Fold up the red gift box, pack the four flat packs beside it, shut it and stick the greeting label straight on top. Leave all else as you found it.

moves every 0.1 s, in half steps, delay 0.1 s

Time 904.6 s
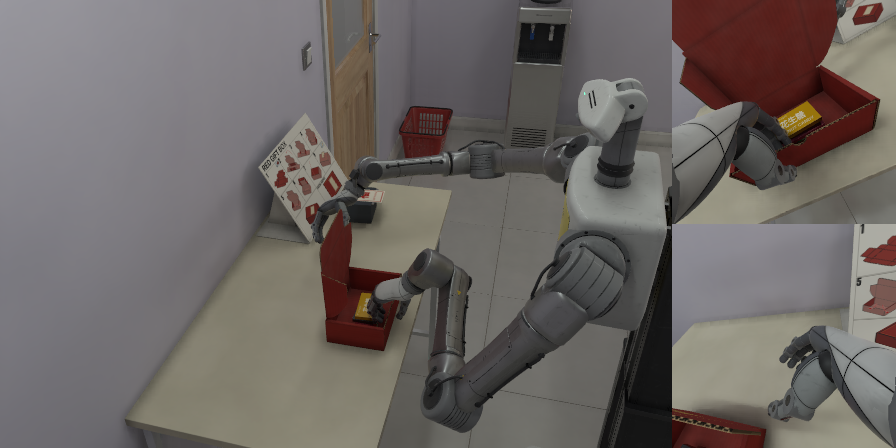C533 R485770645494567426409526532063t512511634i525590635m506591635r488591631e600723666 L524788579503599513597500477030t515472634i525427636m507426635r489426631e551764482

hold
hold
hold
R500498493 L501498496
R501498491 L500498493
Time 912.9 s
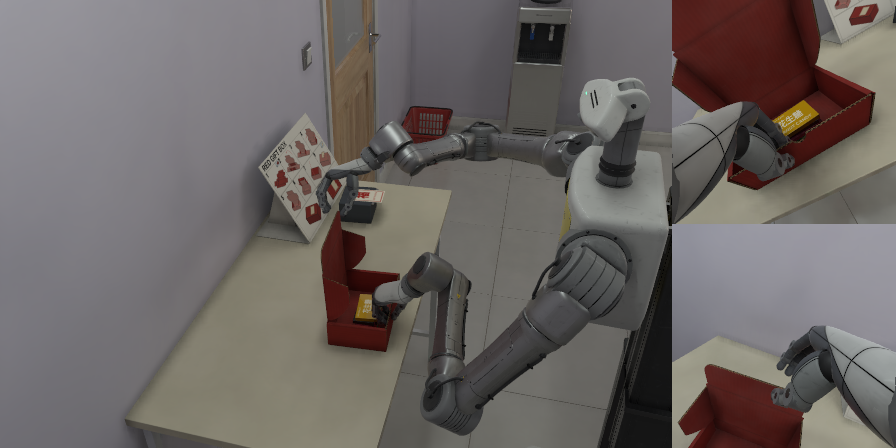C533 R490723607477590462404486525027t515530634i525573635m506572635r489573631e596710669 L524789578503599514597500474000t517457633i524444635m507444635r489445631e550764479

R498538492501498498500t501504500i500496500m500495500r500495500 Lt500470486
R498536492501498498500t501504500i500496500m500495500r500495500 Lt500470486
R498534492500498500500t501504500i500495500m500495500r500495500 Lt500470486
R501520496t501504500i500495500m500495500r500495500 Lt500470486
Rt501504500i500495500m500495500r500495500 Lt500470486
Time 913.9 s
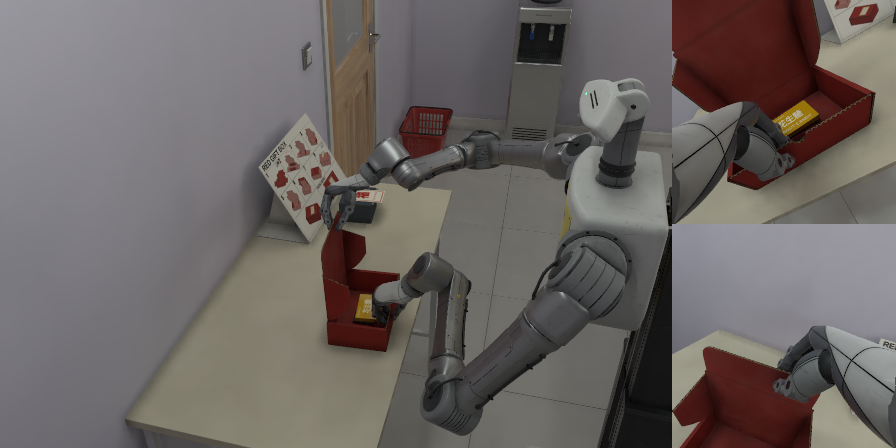C533 R490733605478590462404487523001t517541635i525559636m506558636r489558631e597715668 L524789578503599514597500474000t517457633i524444635m507444635r489445631e550764479

R501500498501498503500t501515494i499493496m500496497r500496500 Lt499470486
R505502496503500517500t503528488i497487494m499493496r500496498 Lt499470486
R508502496506500531500t504534483i497483492m499490495r500494497 Lt499470486
R511504495507500536500t504532484 Lt499470485
R511506495509500537500t504532484i495482492 Lt499470486
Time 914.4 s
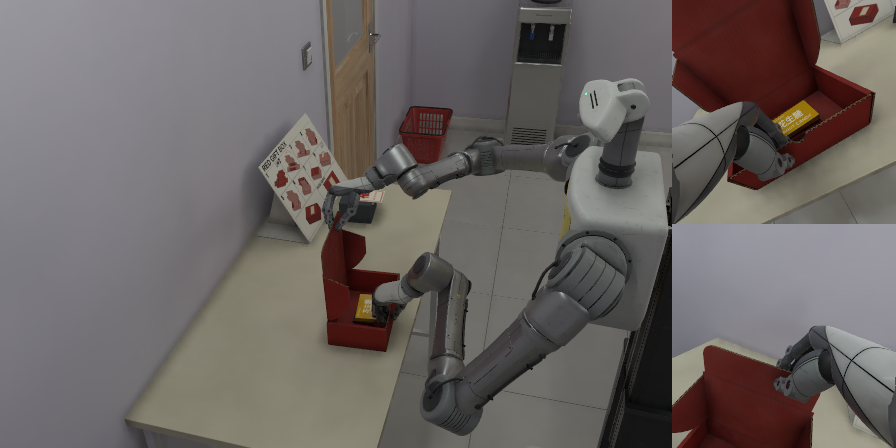C533 R490734605466587464407472522000t517544634i528557635m506556635r488555631e600720668 L524789578503599514597500474000t517457633i524444635m507444635r489445631e550764479

R509510494509500537500t504532484 Lt499470486
R503516495508500539500t504532483i493481491 Lt499470486
R498528499508500539500t503530485i497479490 Lt499470486
R493542500507500536500t503529486 Lt499470486
R491552499507502526500t503529485i499479490 Lt499471486
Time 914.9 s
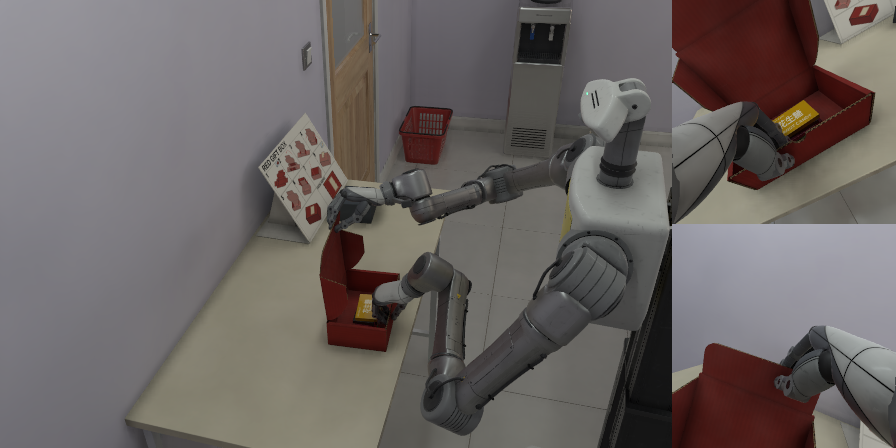C533 R490735605437572471422440518000t518547632i524561636m506558636r488556632e611740661 L524789578503599514597500474000t517457633i525444635m507444635r489444631e550764479

R488560499505502518500t503528485i496479490 Lt499471486
R487564498503502514500t503526486i495478490r501492497 Lt498471486
R488558499501502513500t503527486m500486493r501491496 Lt498471486
R494542498500500507500t503530485i493482492 Lt498471486
R501526496497500498500t504531484i493484493e506506494 Lt498471486
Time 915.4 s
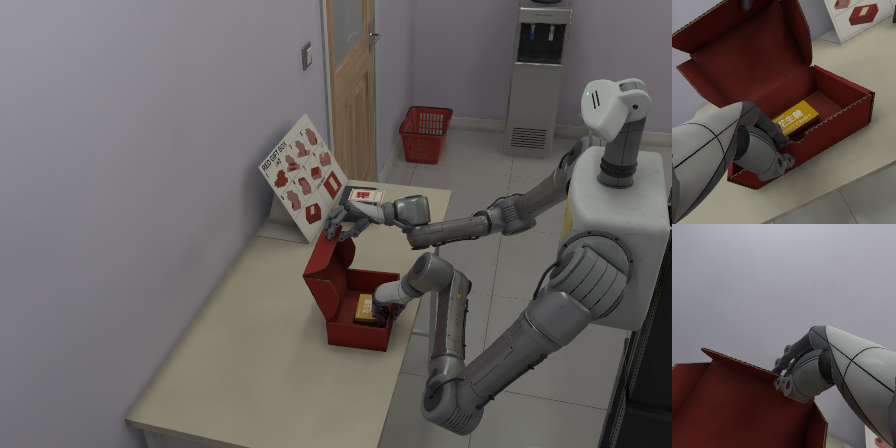C533 R488744606425561475435426515000t518544633i528557635m507561636r488562633e619758647 L524789578503599514597500474000t517457633i524444635m507444635r489444631e550764479

R514502493494500484500t504531484i495483492r500490496e496468538 Lt498471486
R526482491492500473500t504531484i498482491e487440566 Lt498471486
R531472489491500470500t504531484r501491496e481424572 Lt498471486
R529472488493500471500t504531484i495483492e482428560 Lt498471486
R518482491t504532484m499488495r500493497e486454536 Lt498471486
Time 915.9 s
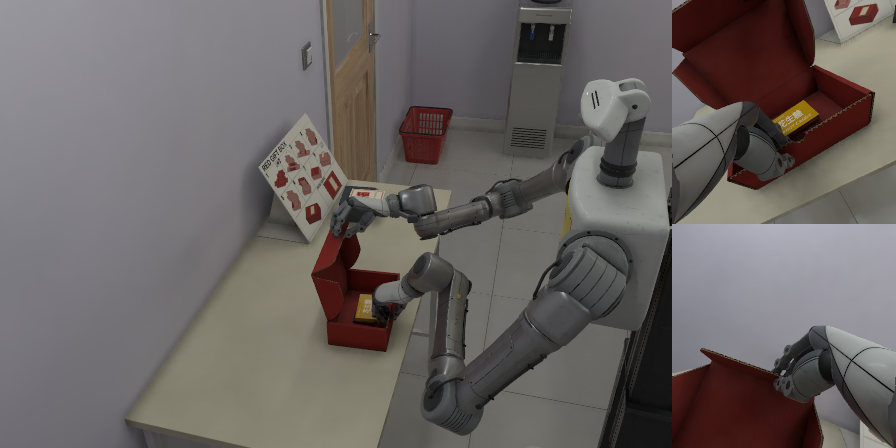C533 R493739605434570472425436518000t517544634i529555634m507559636r489561632e618750656 L524789578503599514597500474000t517457633i524444635m507444635r489444631e550764479

Rt504533483r500495498e493480514 Lt498471486
Rt505533483m498490495 Lt498471486
R501500496499498497500t505533483m498490495 Lt498471486
Rt505533483i491484492 Lt498471486m499507497
Rt505533483 Lt498471486
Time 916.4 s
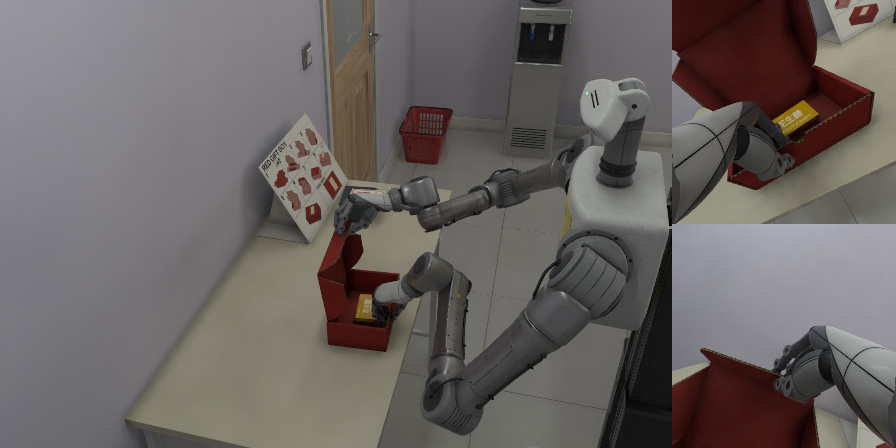C533 R495738604438573471421441518000t517543634i530555634m506559636r489560632e616744660 L524789578503599514597500474000t517457633i524444635m506444635r489445631e550764479

Rt504524490i492487494m500492497r500497499 Lt498479491i497514494m500505498r500503499
Rt501507498i498497499m500498499r500499500 L502504497t499494498i499504498m500502499r500501500
R499502497t500499500i502500500m499500500r500501500 L501502498t500501500i501500500m501500500r500499500
Rm499500500 L501498498i501500500m500499500
Rt500500499i502500499m500501499 L502492497i500499500r500499500
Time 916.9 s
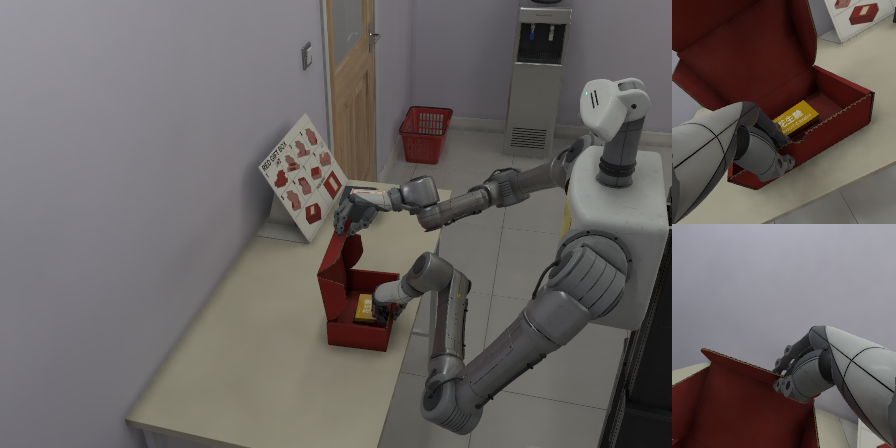C533 R495738604438573471421441518001t517541634i529557635m506560636r489561632e616743661 L524789578503599513597500475000t517459633i525443635m507443635r489444631e550764480

Rt500500499i501501499r500501500 L502482497t500500499m500499500r500499500
Rt500497500i501504500m500504500r500504500 L501468496500498500500t500502499i499497499m500497499r500497500
R502498497t499493500i500509500m500508499r500507499 L502452494500496500500t499507500i500491499m500491499r500491500
R508494496499500497500t498490501i496513501m500510500r500509499 L501440488500496500500t498512501i500488500m500488500r500491499
R522480493498500492500t498489501i495513501m500510500r500509500 L497444464503498499500t498512501i500487501m500487501r500491500e484490484
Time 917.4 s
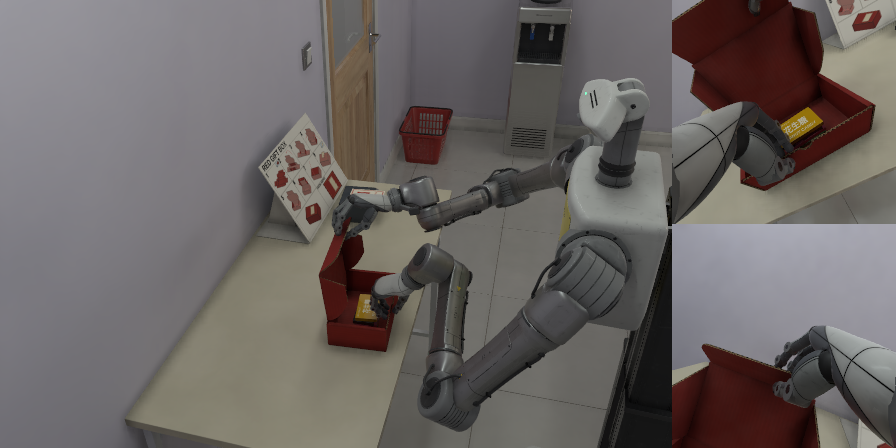C533 R495738604439573471421442518012t516536634i530564634m506566635r489567631e616743661 L524781578503599514597500476012t516464633i524436634m506436634r489437631e549763481

R536468490498500489500t498489500i498511501m500509500r500510500 L493456438506498499500t498512501i500489501m500488501r500489500e487492451
R543464486497500486500t498489500i498510501m500509500r500510500 L488466413506498499500t498511500i500489500m500489500r500488501
R539466485498500482500t498489500i499510500m500510500r500510500 L482472401508502498500t498511500i500489500m500489500r500487500
R513474484499502476500t498489500i498510500m500511500r500510500 L470482405512508496500t498511500i500489500m500489500r500486500
R486484481502502472500i499508500m500508500r500508500 L453494416517516492500i500492500m500491500r500489500e509474374
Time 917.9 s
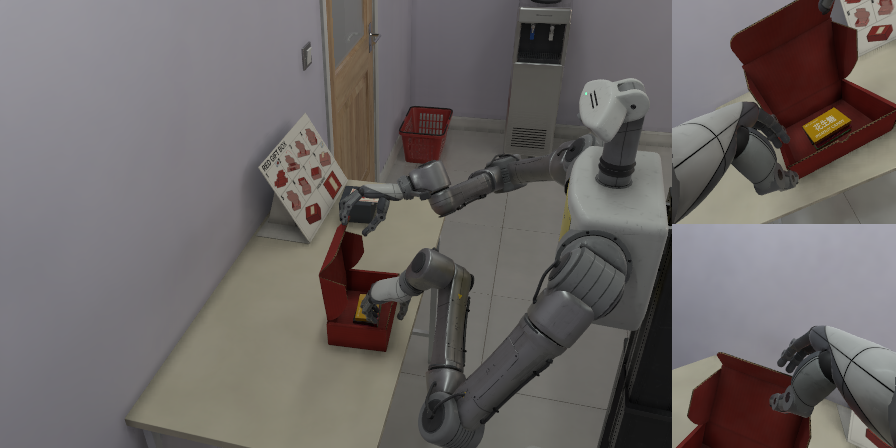C533 R504731602449580469414453520047t513519634i526582635m506582635r489583631e616735667 L521771558505598520597500476049t513483634i524417635m507417635r489419631e548762466

R467490481504500469500m500505500 L428510431524526489500m500495500r500493500
R458492479505500467500 L412518448529534488500t500501500
R458492479507502468500 L408524472532536485500
R459490482507502468500 L408528497534536482500
R460492485505502467500 L408534525535534480500
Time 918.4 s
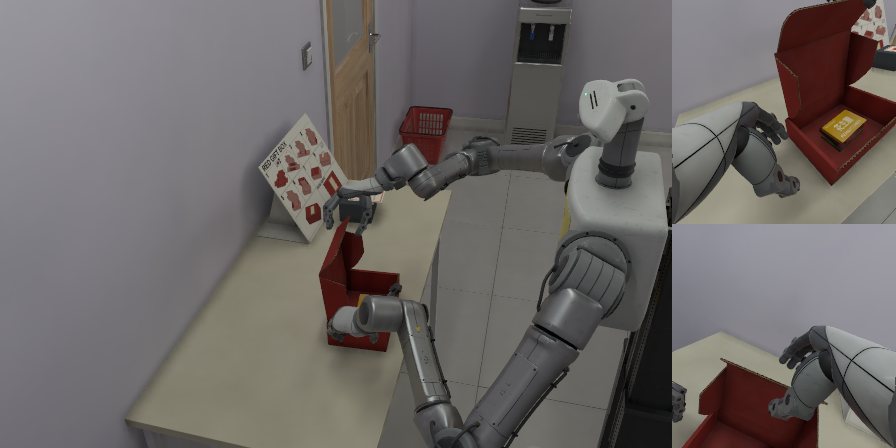C533 R495730597473592472404479520059t512513634i525588636m506589635r489589631e596719666 L501775546525589537586497449061t512488634i524411635m507410635r489410631e548751437

R459492482504502469500 L411538544532530481500
R459492482506502470500 L417538553529526481500
R461494483506502470500 L435534555526522483500
R461492483504502469500 L475526555516512491500
R461494483504502472500 L513520552
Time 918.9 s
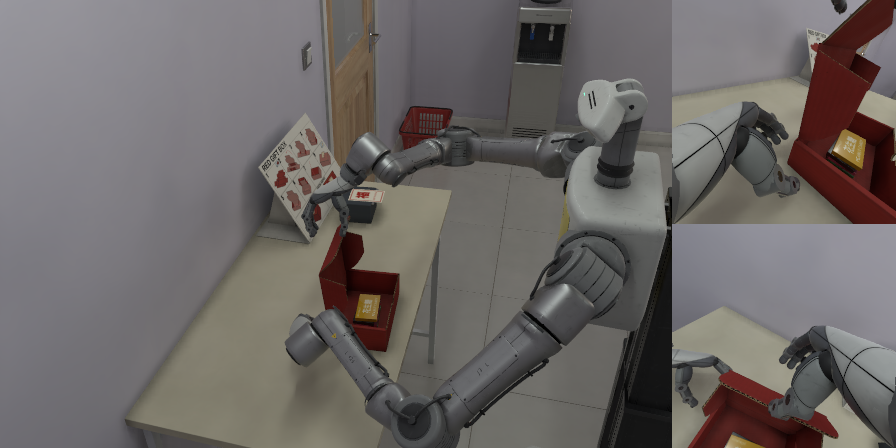C533 R484729592502597476403507521059t512513634i525588636m506589635r489589631e577705656 L481784559551571549570500428061t512488634i524411635m507410635r489410631e533742448

R465502488504500479500 L531516533
R469512496503500488500 L531508516
R480510501 L518506505500500500500
hold
hold
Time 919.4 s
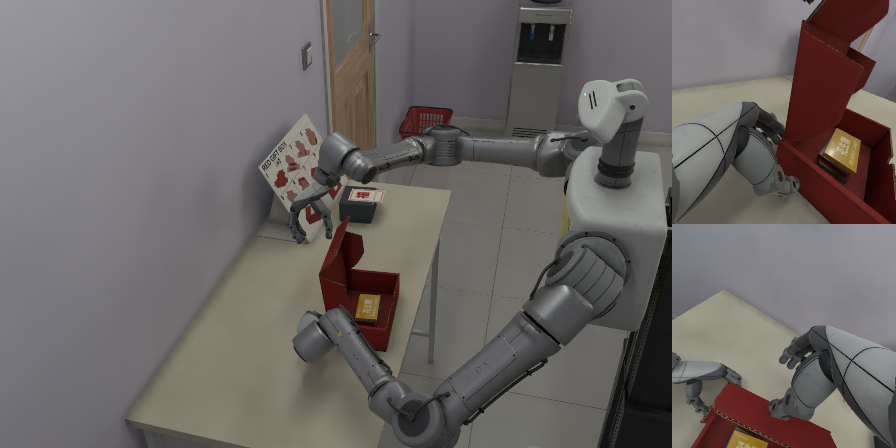C533 R477731590517596478405521522059t512513634i525588636m506589635r489589631e566699645 L486787564551570549569500428061t512488634i524411635m507410635r489410631e534745453

hold
hold
hold
L503498502
R503498502 L505498503
L505498503
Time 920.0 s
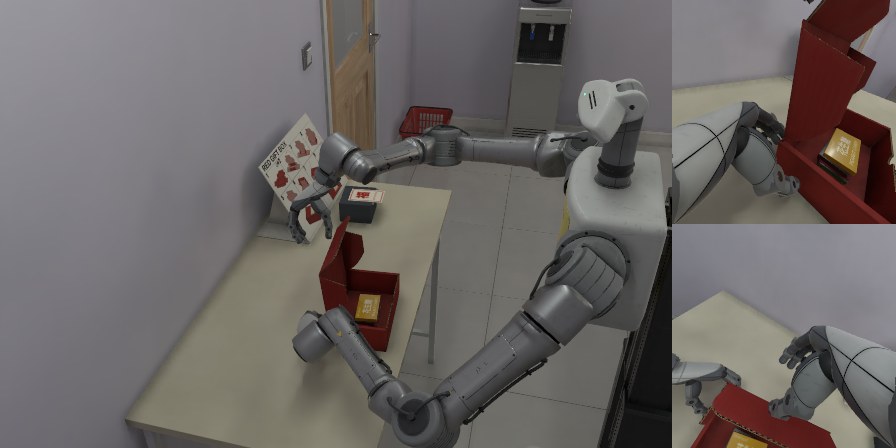C533 R477731590516596478405521522059t512513634i525588636m506589635r489589631e566699645 L486787565551570549569500428061t512488634i524411635m507410635r489410631e534745453

hold
hold
hold
R519514496500498500500
R539528492500496500500
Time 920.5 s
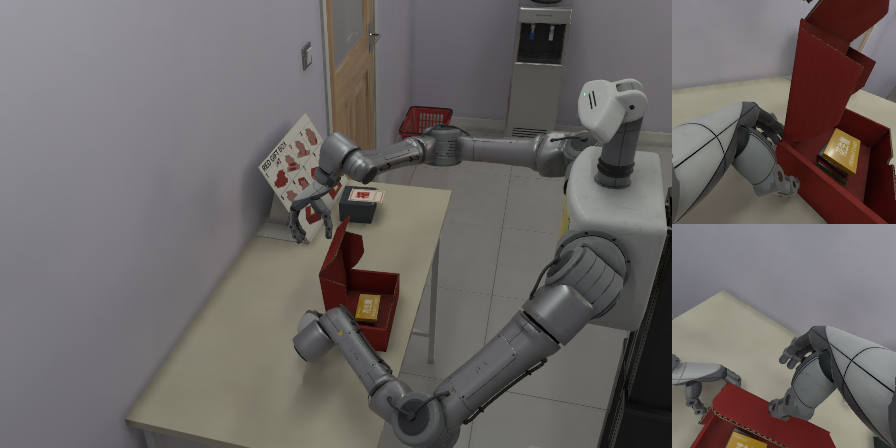C533 R477731590516596479405521522059t512513634i525588636m506589635r489589631e566699645 L487787565551570549569500428061t512488634i524411635m507410635r489410631e534745453

R554528491e523522523
R564520487e523520523
R569522486e527520525
R569526483t500499500e528524523
R569528486e527530518
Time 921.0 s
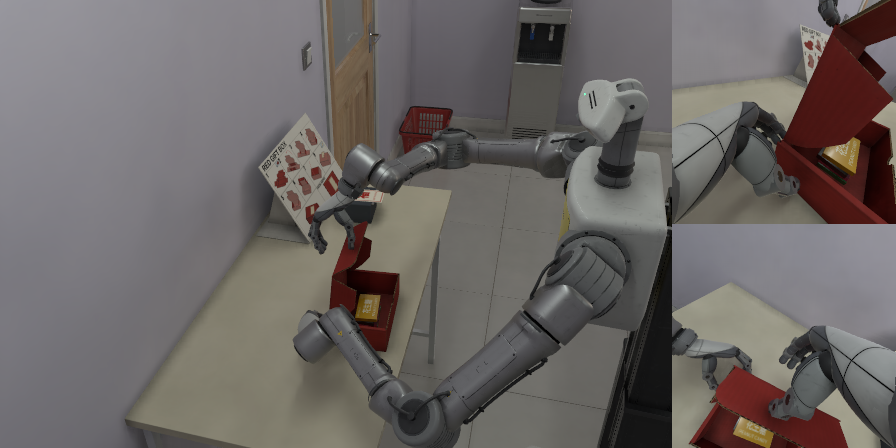C533 R492738587516597479404520521059t512514634i525588636m506589635r489589631e573705652 L487787565551570549569500428061t512488634i524411635m507410635r489410631e534745453

R569530486e529534517
R565534486e528530516
R562542486
R555548489t500498500
R547550491500500500500
